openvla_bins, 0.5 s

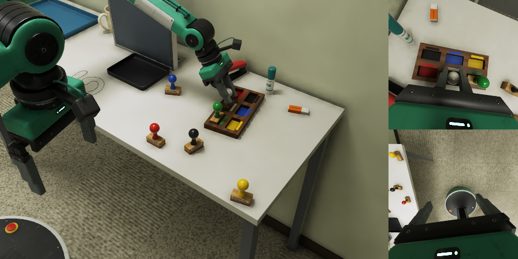R -200 46 609, 1 75 67, -45 60 -66, 110. L 108 -100 1189, 46 80 39, -47 58 -66, 26. Camera 774, -1 -75 -67

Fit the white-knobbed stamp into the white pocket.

128 128 128 128 128 128 255 128 130 129 128 128 128 1
